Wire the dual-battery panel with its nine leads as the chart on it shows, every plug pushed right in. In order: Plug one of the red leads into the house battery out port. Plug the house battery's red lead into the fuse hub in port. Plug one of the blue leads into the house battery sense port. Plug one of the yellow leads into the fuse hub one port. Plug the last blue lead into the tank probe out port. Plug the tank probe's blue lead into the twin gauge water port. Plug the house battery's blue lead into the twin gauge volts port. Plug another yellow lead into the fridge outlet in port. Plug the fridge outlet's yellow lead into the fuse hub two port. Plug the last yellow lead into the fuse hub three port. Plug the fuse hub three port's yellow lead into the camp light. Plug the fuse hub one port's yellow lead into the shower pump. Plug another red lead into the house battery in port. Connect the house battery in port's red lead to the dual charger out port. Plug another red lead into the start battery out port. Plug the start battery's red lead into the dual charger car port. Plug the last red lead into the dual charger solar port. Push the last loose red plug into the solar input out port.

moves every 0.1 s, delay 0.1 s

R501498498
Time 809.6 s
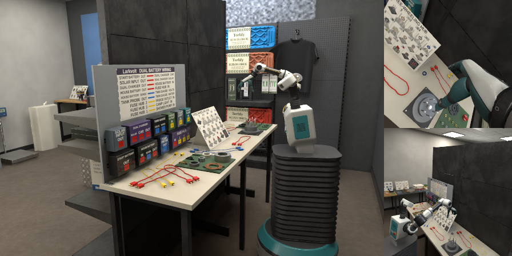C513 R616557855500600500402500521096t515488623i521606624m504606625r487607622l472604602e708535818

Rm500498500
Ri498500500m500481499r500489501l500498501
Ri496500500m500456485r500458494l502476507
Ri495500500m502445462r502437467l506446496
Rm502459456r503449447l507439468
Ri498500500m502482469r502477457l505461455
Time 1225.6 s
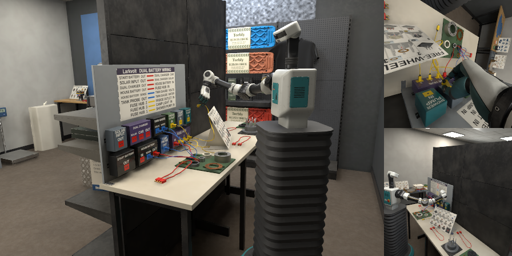C513 R515574765445581520525539411003t516534624i516560625m507545562r490543556l478542551e597548743

R465529459497517503500t500511497i502487495
R466532465499522503500t500514496i502484494
R470533475501526504500t501516494i503482492
R475531483502527505500t502520493i503480492
R480527490502525506500t503522491i504478490
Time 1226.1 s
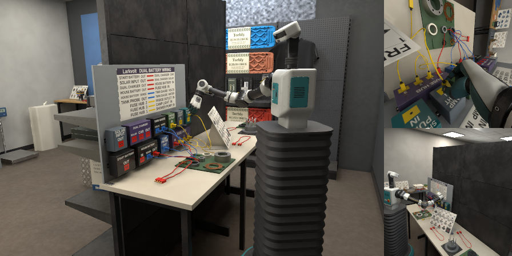C513 R498589747450580533496536407003t515534624i516559625m507545562r490543556l478542551e592561737

R485523494502521506500t503525490i504476489
R490517497502517505500i504476489
R494511498502512505500
R497504499t506520492i500479490
R500501499t506513496i499486495
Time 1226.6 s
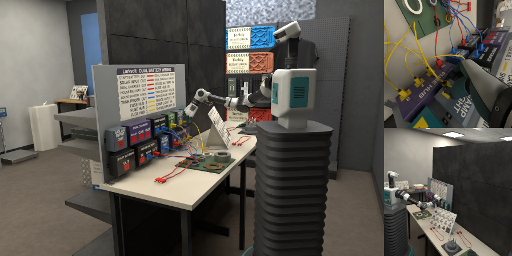C513 R491600745457575551462537415002t512535623i519559625m507545562r490543556l478542551e593569733

Rt506509497i499490496
Rt505510497
hold
Rt501511497
hold
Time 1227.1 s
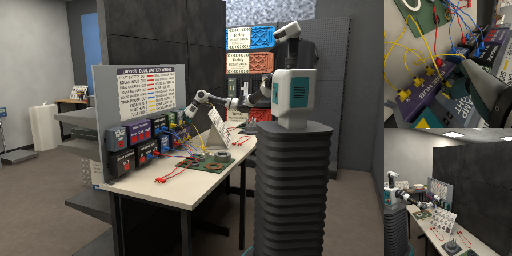C513 R491601745457574552461536416004t517533624i516559625m507545562r490543556l478542551e594569733

R501498500
hold
hold
hold
R498497501499500498500
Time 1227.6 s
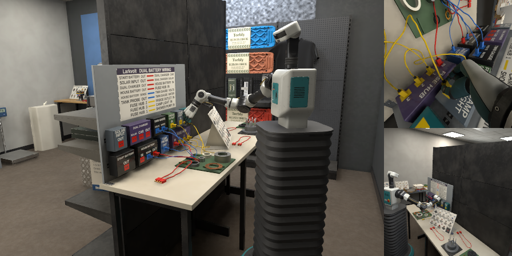C513 R491601745457574552461536416004t517533624i516559625m507545562r490543556l478542551e594569733

R495497502499500497500
R493497502498500496500t500511497
R494498501498500496500
R496498501
R498498500
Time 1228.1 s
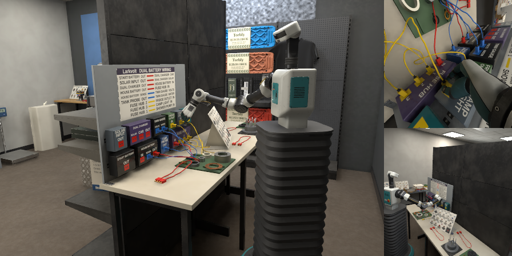C513 R489601747461577550463536415004t516533624i516559625m507545562r490543556l478542551e588568731

R499498500
R499498500
R499498500
R499498500
R498498500t499512496
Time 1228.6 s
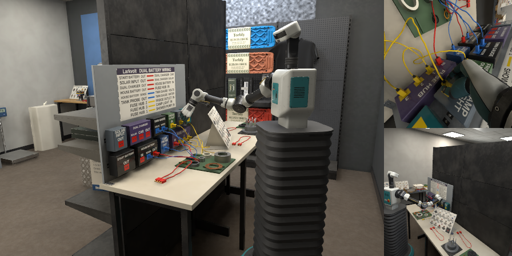C513 R487601747461578550463536414004t516533624i516559624m507545562r490543556l478542551e586568730

R497498500
R498498500t499514495i502488496
Rt500516494i503485494
Rt499519493i503482493
Rt500521492i504479491
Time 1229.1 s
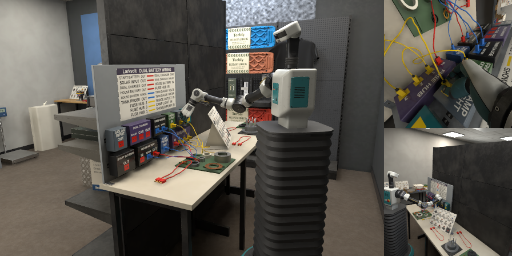C513 R487601747461578550463536414003t517534624i516559625m507545562r490543556l478542551e585568729

Rt500523491i504477490
R499498500t501527488i503473487
R499498501500499500500t501528488
hold
R498499503
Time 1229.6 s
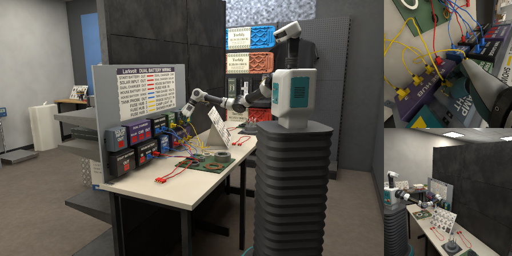C513 R487601748461578549463536414002t516534624i516559624m507545562r490543556l478542551e585567729

R496499503
R495498502
R495496501
R495495502
R495495504
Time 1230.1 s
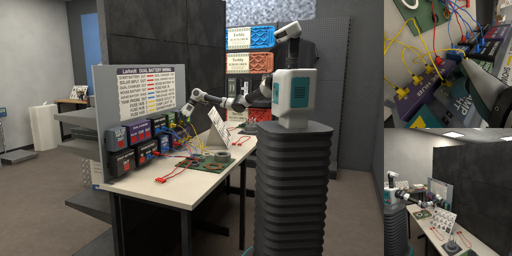C513 R486600748461578549464536414002t516534624i516559624m507545562r490543556l478542551e584567729

R495497505
R495499506
R494500505
R493500505
R493499504t502528487
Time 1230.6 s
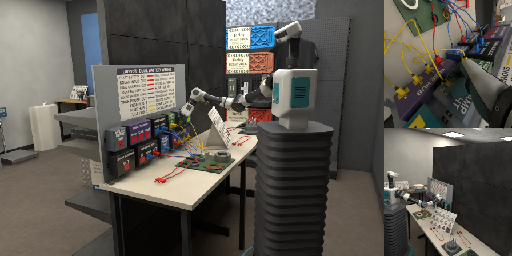C513 R486600748461578548464536414002t517535624i517559624m507545562r490543556l478542551e583566728

R493498504
hold
hold
hold
hold
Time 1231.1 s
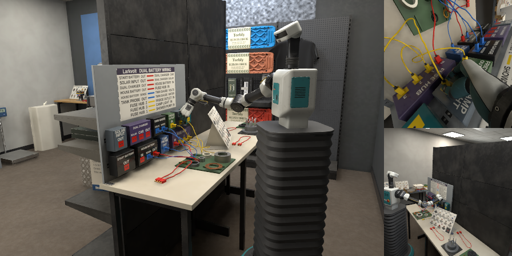C513 R485600749461578549464536414002t517535623i517560625m507545562r490543556l478542551e582566728

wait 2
R496497503
R495497503
hold
R495497504
R494497504
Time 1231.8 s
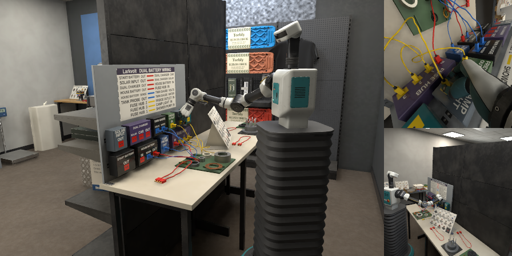C513 R485600749461578549464536414002t518536623i517560625m507545562r490543556l478542551e582566728

hold
hold
R498498501t500520492i503478491
R501499498t500507498i501492498
R502499497t500499500i500501500
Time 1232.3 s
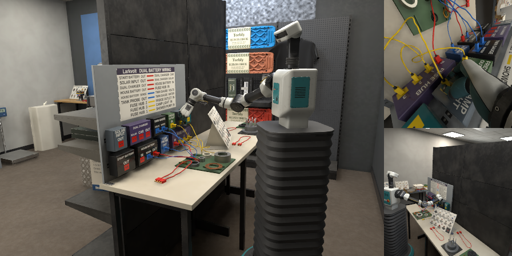C513 R485600749461578549464536414002t518536623i516560625m507545562r490543556l478542551e582566728

Rt501497500i501503500
Rt501496500i500505500
Rt499493500i499507500m500499505r500498503l500498504
R502498498t498493500i499505500m500499506r500499503l500499503
Rm500500506r500498506l501498506
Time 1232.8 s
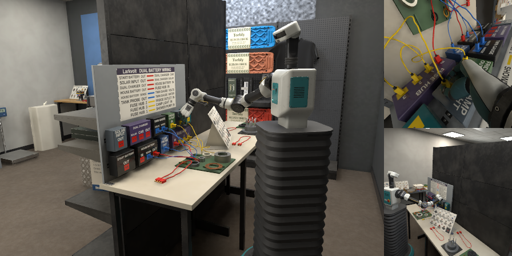C513 R485601748461578549463536414010t518530624i516566625m507545563r490543557l478541552e583567728

Rt498498500m500500506r500499503l500500503
Rt499500501m500500502l500500503
Rt499500501m500500502r500500502l500500502
R504497497t499499500i499501500m500500502
R509495493r500500502
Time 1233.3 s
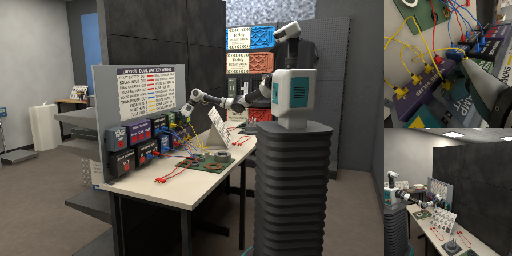C513 R485601748461578549463536414016t515525624i515568625m507544571r490541562l478540557e584567728

R514490489t500499500r500500502l501500501
R518483487499499500500m500500502r500500502
R519477485
R518474485500500500500r500499501l500499501
R522478483498501498500r500499501
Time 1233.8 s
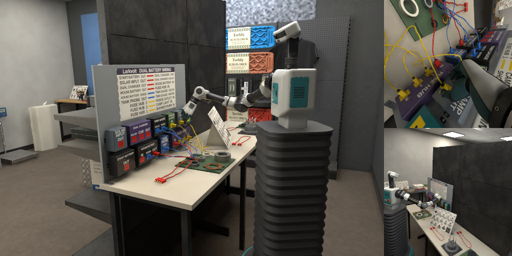C513 R491596744460578549464536414017t515524624i515570625m507544574r490541565l479540559e590567733

R530487478493502494500
R539499472488503489500
R545510468484505485500
R549518467481507482500
R551523468480508480500
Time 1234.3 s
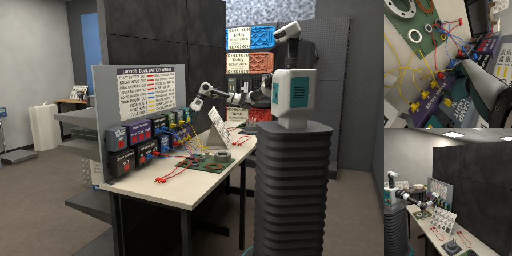C513 R507592733472588540464529411017t515524624i515570625m507544574r490540566l478539560e599563739

R550527471480510479500
R548530474480511478500
R544535477480514479500
R538540482480517482500
R533544486480520485500
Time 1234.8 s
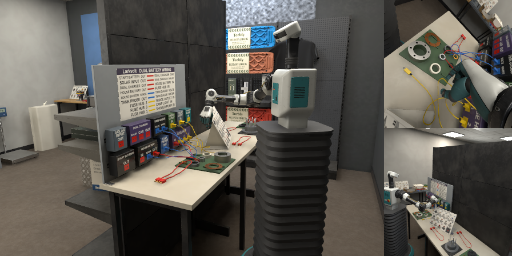C513 R532607719509599510456513411017t515524624i515570625m507544574r490540566l479539560e611561743

R528544489481522487500
R523540491483522489500
R518536493486521491500
R514528495490517494500
R510520496493513496500
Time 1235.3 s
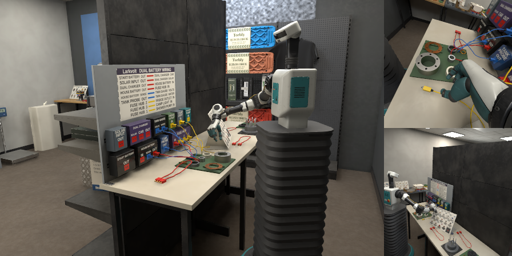C513 R546627713528593474429502429017t515524624i515570625m507544574r490540566l479539560e623566743

R507511498496508498500
R503505499498504499500
hold
hold
hold
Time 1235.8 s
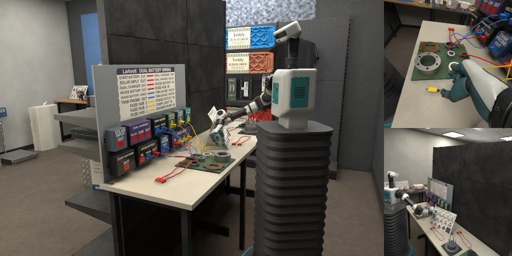C513 R549633712527589464421500439017t515524624i515570625m507544574r490540566l479539560e627568742

hold
hold
R499498498
hold
R499498498
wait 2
R507509494499499499500
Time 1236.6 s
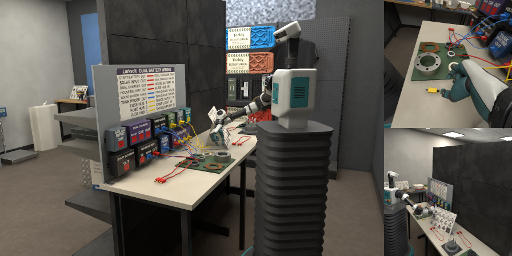C513 R549633711527589464421500439017t515524624i515570625m507544574r490540566l479539560e627568742

R514519489
R519527486499499498500
R517525487499499499500
R511523491
R505519495
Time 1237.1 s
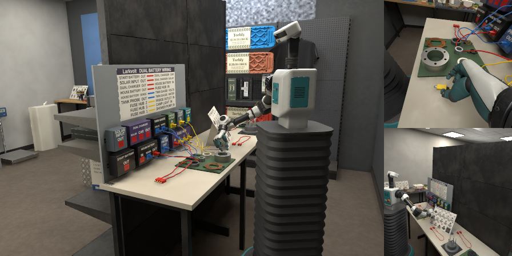C513 R556643707530588463422500438017t515524624i515570625m507544574r490540566l479539560e630574738

R500515498
R499512499
R499508500
R500505499
hold
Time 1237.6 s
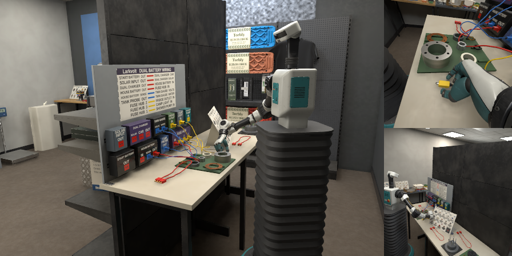C513 R556650706530588463422500438017t515524624i515570625m507544574r490540566l479539560e631580733

R500500499
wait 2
R500499499501500500500t499505500i500496500
R500499499502501501500
Ri500496500
R500499499t499505500i500496500
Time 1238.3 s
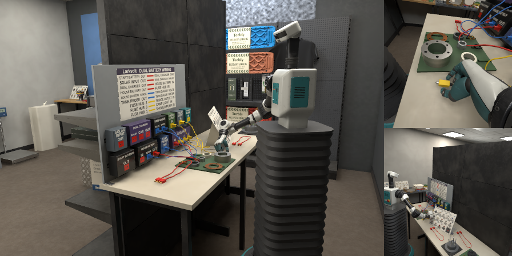C513 R556650706529589464422501438013t516527625i515567625m507544574r490540566l479539560e631580733

Ri500496500
Rt499505500i500496500
Rt499505499i500496500
Rt499506499i500496500
Rt499502500i500499500
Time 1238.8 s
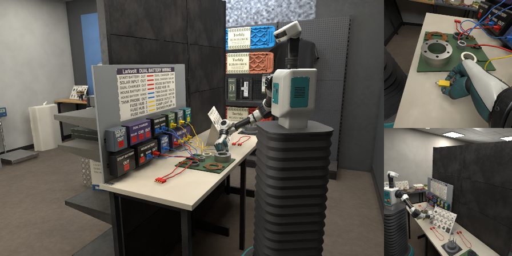C513 R556650706529589464421501438006t516532625i515562625m507544574r490540566l479539560e631580734

Rt501510497i502490497m500500499r500500499l500501499
Rt501520493i503481493m500500497r500500497l501500497
R500498499t503527489i505475489
R500495499t501518493i503482493m500500497r500500497l501501497
R500491499t500510496i502489496m500500497r500500497l501501497
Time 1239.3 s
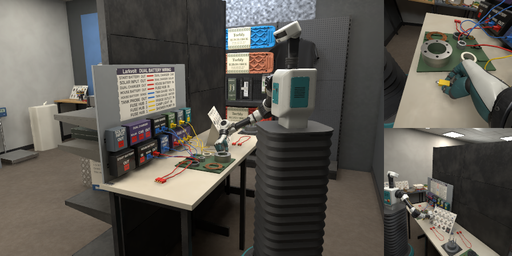C513 R556650706529589464421501438002t516535624i515560625m507544572r490540564l479539558e631580734

R499486499t500510497m500500497
R500483499m500500497r500500497l500500498
R500481499i502490497m500500497l500500498
R500482499m500500497r500501497l500500498
R500488498
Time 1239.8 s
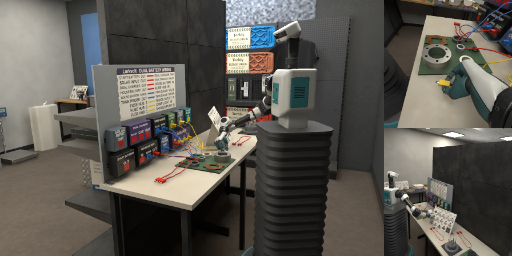C513 R556644707528589465421501438004t516533624i516560625m507544567r490540559l479540554e632574738

Rm500500497l500501498
Rr499501498
hold
hold
Rt501511496m500501499r500502499l500501499
hold
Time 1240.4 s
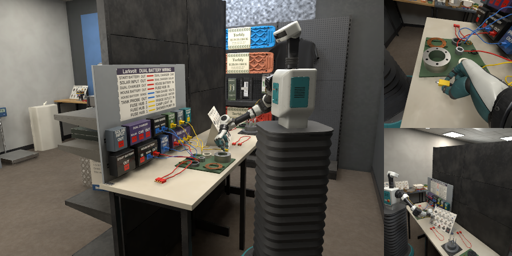C513 R556641706529589464421501438003t516534624i516560625m507544564r490541556l478541551e632571739

R499499500
hold
R500499500
hold
hold
hold
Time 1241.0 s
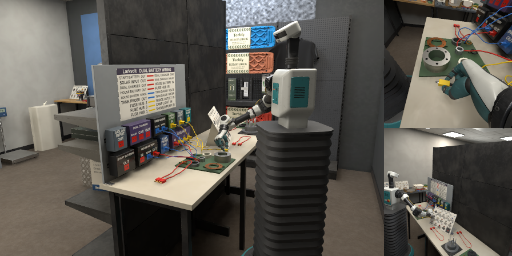C513 R556642707529589464421500438004t516534624i516560625m507545563r490543556l478542551e632571739

R499491499
R499482498500499500500
R499473496500496501500
R498470492500492501500
R496468488501484503500
R494468485503478504500
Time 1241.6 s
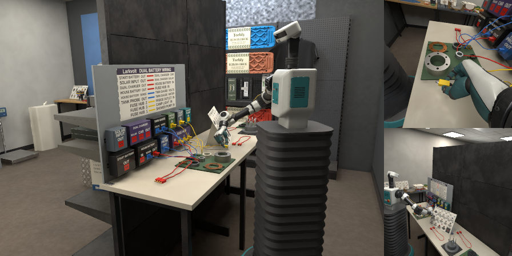C513 R556633706529589466425500434004t516534624i516560625m507545563r490543556l478542551e630563744

R494468487507475505500
R495468490509474505500t502512497i502488496
R496468496511475505500t501510497i501489496
R496469500512476505500t501512497i501488496
R498472505513476504500
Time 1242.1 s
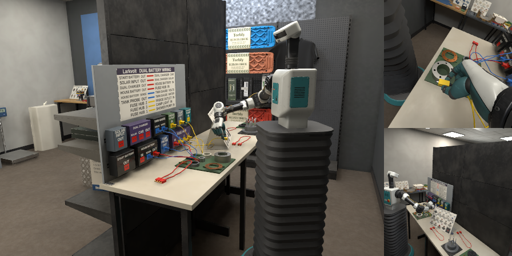C513 R554619702531594489456504410004t517534624i516560625m507545563r490543556l478542551e622563744

R500478509514476503500t501515495i503486494
R501486514515477503500t501517494i503483493
R502493517516477503500t501520492i503481492
R502499518515477503500t501518494i503483494
R502502518513476504500t500514495i502486495
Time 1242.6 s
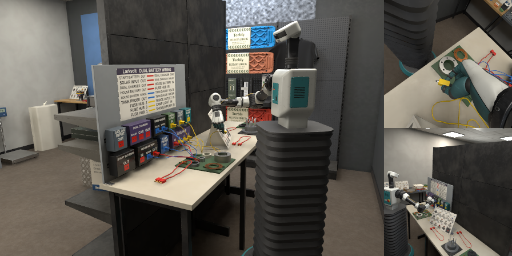C513 R553610709522595523493525403003t517534624i516560625m507545563r490543556l478542551e614565742

R500502517511475504500t500510497i502490497
R499502516510474504500
R496501513508474505500t500511496i502488496
R495501511506473505500t499510497i501489496
R495499509505473504500
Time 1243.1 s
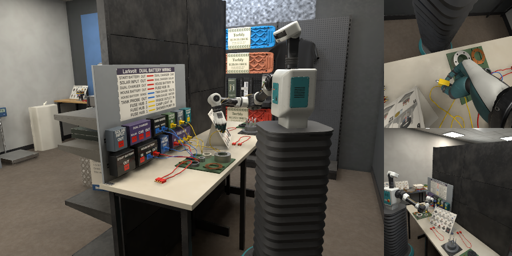C513 R552611718500589545530543415004t517534624i516560625m507545563r490543556l478542551e612566741

R494498508504472503500t500510497
R493497506503472503500
R492497505502472503500
R492495503501472503500
R492494502501473502500
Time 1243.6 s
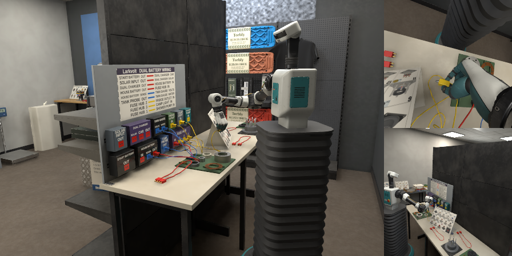C513 R548611722473586543562550439004t517534624i516560625m507545563r490543556l478542551e612565742

R493493501501473502500
R493493500501472501500
R492492499500471500500
R492491499500472500500
R492490499500472500500
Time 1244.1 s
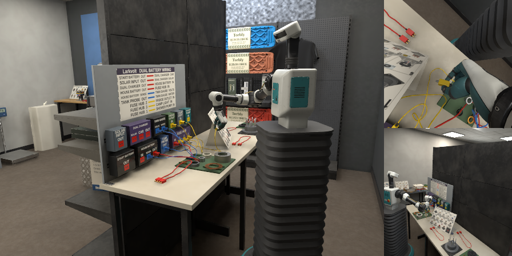C513 R543608723454585526581552474004t517534624i516560625m507545563r490543556l478542551e612562743

R492490499500472500500
R491490498500472499500
R490489498501472500500
R489489498501472500500
R487488499502472501500
